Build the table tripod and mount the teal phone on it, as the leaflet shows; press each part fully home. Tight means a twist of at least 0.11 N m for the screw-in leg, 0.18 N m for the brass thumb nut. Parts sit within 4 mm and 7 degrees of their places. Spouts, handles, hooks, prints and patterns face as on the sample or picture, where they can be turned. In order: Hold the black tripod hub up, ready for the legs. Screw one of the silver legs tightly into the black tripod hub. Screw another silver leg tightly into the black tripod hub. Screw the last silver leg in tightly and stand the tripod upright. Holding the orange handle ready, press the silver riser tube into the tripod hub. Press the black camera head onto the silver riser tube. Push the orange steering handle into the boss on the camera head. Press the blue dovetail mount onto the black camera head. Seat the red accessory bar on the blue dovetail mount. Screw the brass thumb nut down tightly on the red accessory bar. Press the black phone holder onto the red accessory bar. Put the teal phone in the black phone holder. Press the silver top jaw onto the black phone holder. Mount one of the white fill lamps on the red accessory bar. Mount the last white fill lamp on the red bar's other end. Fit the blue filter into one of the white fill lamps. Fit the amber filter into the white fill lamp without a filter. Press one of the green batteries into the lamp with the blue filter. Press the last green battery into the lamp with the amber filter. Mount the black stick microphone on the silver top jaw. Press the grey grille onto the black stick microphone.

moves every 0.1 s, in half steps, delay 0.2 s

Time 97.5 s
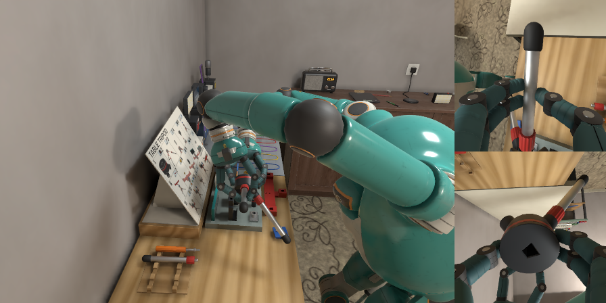C528 R516621438496543410600500496056t500461645i512535646m488534646e561596553 L513610406533587464406534495009t500513645i512487646m488487646e538547367

L507498502502514545500
L507498502503516547500
L507500502503516549500
L509500502503516549500e519490465
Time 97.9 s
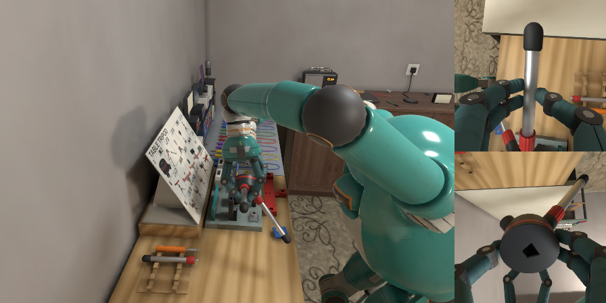C528 R516621438496543410600500496056t500461645i512535646m488534646e561596553 L513610406505593464400507504009t500513645i512487646m488487646e544539362

L509500502503514547500e506506463
L506502500504514545500e504508472
L504500501503512539500
L505500503503512532500e503502489
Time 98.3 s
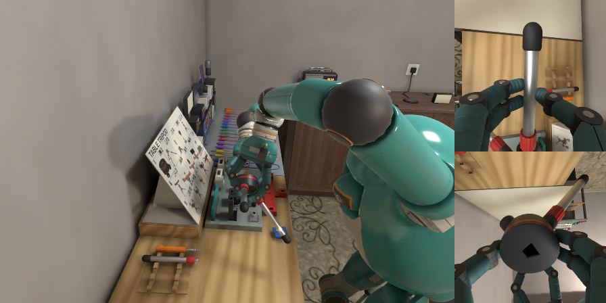C528 R516621438496543410600499496056t500461645i512535646m488534646e561596553 L514610406469589468405472514009t500513645i512487646m488487646e548537355

L505500503503508524500e495510491
L502502501503506518500
L501500496
L500496494
